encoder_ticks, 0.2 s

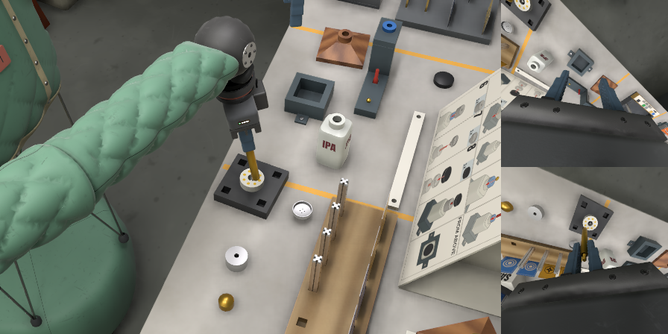R joints 121 39 -109 122 -76 74 -132, 640 -68 963, 13 7 -99, -51 86 -1, 13. L joints 113 50 -92 117 -70 97 -86, 643 185 1041, 0 0 -100, -44 90 0, 56. Torso joints 481. Camera 886 -810 1873, -19 59 -78, 95 31 0
3427,2491,813,3431,1186,2892,544,13,3339,2613,1001,3380,1253,3150,1073,56,481

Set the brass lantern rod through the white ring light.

3418,2480,816,3442,1177,2879,549,0,3339,2613,1001,3381,1253,3149,1073,56,482
